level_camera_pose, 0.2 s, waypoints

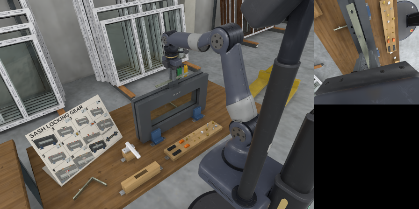R 56 546 1036, 3 100 1, 60 -1 -80, 15. Base. Camera 1629, -3 57 82, 100 6 0
R514637509503600501560499420015 B500500500

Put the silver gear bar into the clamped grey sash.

R514638509503600501560499420001
